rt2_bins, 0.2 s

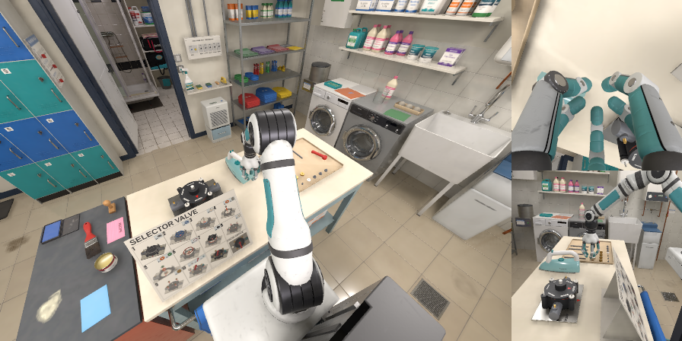R 599 -215 138, 0 1 -100, 33 95 0, 32, tips 0 -24 147, 23 -7 147, 14 19 146, -14 19 147, -22 -8 146. Base. Head -33 44. Camera 11 141 856, 59 -39 -70, -55 -83 0

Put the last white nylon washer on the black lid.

0 109 94 127 127 128 113 203 128 128 128 128 128 128 128 128 128 128 128 128 128 128 128 128 128 128 128 128
